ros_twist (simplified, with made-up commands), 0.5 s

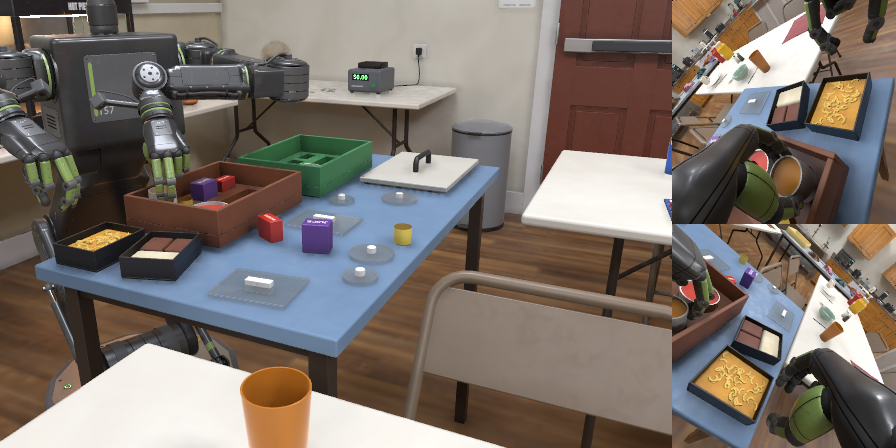R 433 -270 115, 4 2 -100, 90 43 4, 34, tips 15 22 124, 24 71 125, 6 71 125, -10 40 66, -22 39 59. L 381 -62 76, 1 0 -100, -97 24 -1, 45, tips 15 -16 124, 24 -76 126, 6 -76 125, -10 -42 56, -22 -41 51. Base. Camera 1467 -537 417, -72 60 -34, 64 77 -1

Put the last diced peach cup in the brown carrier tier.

right_twist: {linear: {x: -0.001, y: 0.004, z: 0.001}, angular: {x: 0.00, y: 0.00, z: 0.00}}
right_gripper: {position: 0.033}
right_thumb: {thumb_x: 0.000, thumb_y: 0.000, thumb_z: 0.000}
right_index: {index_x: 0.000, index_y: 0.000, index_z: 0.000}
right_middle: {middle_x: 0.000, middle_y: 0.000, middle_z: 0.000}
right_ring: {ring_x: 0.000, ring_y: 0.000, ring_z: 0.000}
right_little: {little_x: 0.000, little_y: 0.000, little_z: 0.000}
left_twist: {linear: {x: 0.001, y: 0.007, z: -0.002}, angular: {x: 0.00, y: 0.00, z: 0.00}}
left_gripper: {position: 0.030}
left_thumb: {thumb_x: 0.000, thumb_y: 0.000, thumb_z: 0.000}
left_index: {index_x: 0.000, index_y: 0.000, index_z: 0.000}
left_middle: {middle_x: 0.000, middle_y: 0.000, middle_z: 0.000}
left_ring: {ring_x: 0.000, ring_y: 0.000, ring_z: 0.000}
left_little: {little_x: 0.000, little_y: 0.000, little_z: 0.000}
cmd_vel: {linear: {x: 0.000, y: 0.000}, angular: {z: 0.000}}
